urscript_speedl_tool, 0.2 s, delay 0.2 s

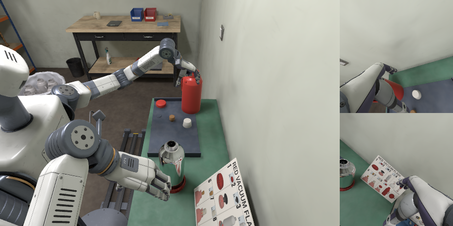R -77 464 254, 0 100 0, 100 0 5, 96, tips 15 -12 123, 21 106 124, 4 106 125, -13 107 122, -28 104 102. L 84 552 876, 0 100 0, -95 -1 -31, 96, tips 15 11 123, 24 -103 125, 6 -105 125, -10 -40 66, -21 -39 60. Base. Camera 1716, -1 65 76, 100 2 0

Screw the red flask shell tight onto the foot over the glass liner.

speedl(in_tool([0.000, 0.000, 0.000, 0.00, 0.00, 0.00]), a=5) # right
rq_move(0) # right
set_thumb([0.000, 0.000, 0.000]) # right
set_index([0.000, 0.000, 0.000]) # right
set_middle([0.000, 0.000, 0.000]) # right
set_ring([0.000, 0.000, 0.000]) # right
set_little([0.000, 0.000, 0.000]) # right
speedl(in_tool([-0.181, -0.165, 0.003, 0.01, -0.02, -0.69]), a=5) # left
rq_move(0) # left
set_thumb([0.000, 0.000, 0.000]) # left
set_index([0.000, 0.000, 0.000]) # left
set_middle([0.000, 0.000, 0.000]) # left
set_ring([0.000, 0.000, 0.000]) # left
set_little([0.000, 0.000, 0.000]) # left
set_base([0.000, 0.000, 0.00])
